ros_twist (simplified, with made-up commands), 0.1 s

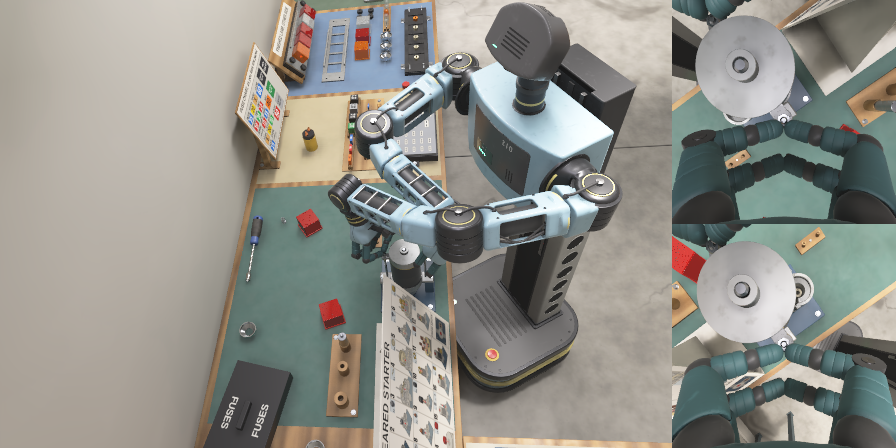R 335 53 958, 13 -28 -95, -91 -42 0, 0, tips 19 -8 109, 19 8 109, -19 6 107, -19 -6 108. L 440 -32 958, -14 27 -95, 91 42 -1, 0, tips 19 8 109, 19 -9 109, -19 -6 107, -19 6 108. Base. Camera 696 677 2124, -14 -59 -80, -89 42 -16

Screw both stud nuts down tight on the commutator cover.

right_twist: {linear: {x: -0.014, y: -0.038, z: 0.000}, angular: {x: -0.06, y: -0.01, z: 2.15}}
right_gripper: {position: 0.000}
right_thumb: {thumb_x: 0.000, thumb_y: -0.019, thumb_z: 0.009}
right_index: {index_x: 0.000, index_y: 0.030, index_z: 0.019}
right_middle: {middle_x: 0.000, middle_y: 0.020, middle_z: 0.010}
right_ring: {ring_x: 0.000, ring_y: -0.020, ring_z: 0.010}
left_twist: {linear: {x: 0.024, y: 0.038, z: 0.000}, angular: {x: 0.08, y: 0.01, z: 2.22}}
left_gripper: {position: 0.000}
left_thumb: {thumb_x: 0.000, thumb_y: 0.020, thumb_z: 0.009}
left_index: {index_x: 0.000, index_y: -0.030, index_z: 0.020}
left_middle: {middle_x: 0.000, middle_y: -0.020, middle_z: 0.010}
left_ring: {ring_x: 0.000, ring_y: 0.020, ring_z: 0.010}
cmd_vel: {linear: {x: 0.000, y: 0.000}, angular: {z: 0.00}}
